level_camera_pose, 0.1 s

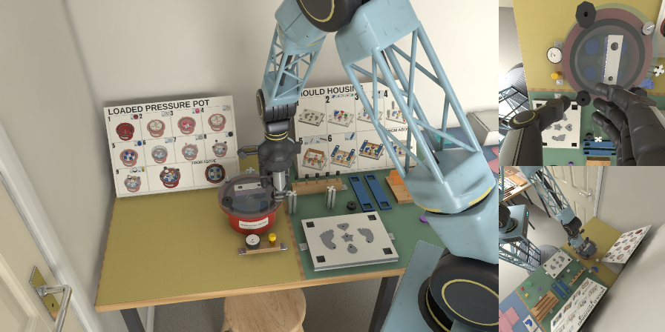R 42 812 884, 0 100 0, -10 0 99, 40, tips 0 -32 176, 30 30 178, 0 31 178, -30 30 178. Camera 974, -3 64 77, 100 4 0
R511703471500600500490500599040t500500500i500500500m500500500r500500500

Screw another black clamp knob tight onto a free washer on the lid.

R511703471500600499447501585040t500499500i500499500r500499500
